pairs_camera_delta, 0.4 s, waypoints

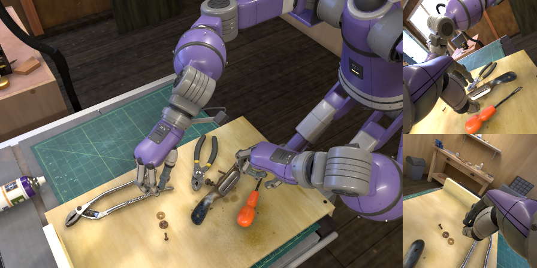R -93 111 756, -10 85 52, -67 33 -67, 7, tips 16 35 124, 24 54 125, 6 58 126, -10 42 56. L 119 86 768, -23 51 83, 77 61 -16, 46, tips 15 -16 124, 24 -77 126, 6 -77 125, -10 -40 66. Camera 1618, 1 -66 -75

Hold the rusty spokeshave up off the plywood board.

R: position x=+30 y=-107 z=+14 rotation rx=-14.2 ry=+21.6 rz=-6.0 grip=-7 thumb thumb_x=+0 thumb_y=+14 thumb_z=-5 index index_x=-1 index_y=-5 index_z=-2 middle middle_x=+0 middle_y=-9 middle_z=-4 ring ring_x=+0 ring_y=+0 ring_z=+0 | L: position x=-30 y=-9 z=+21 rotation rx=+0.4 ry=-1.2 rz=-0.5 thumb thumb_x=+0 thumb_y=+0 thumb_z=+0 index index_x=+0 index_y=+0 index_z=+0 middle middle_x=+0 middle_y=+0 middle_z=+0 ring ring_x=+0 ring_y=+1 ring_z=+0
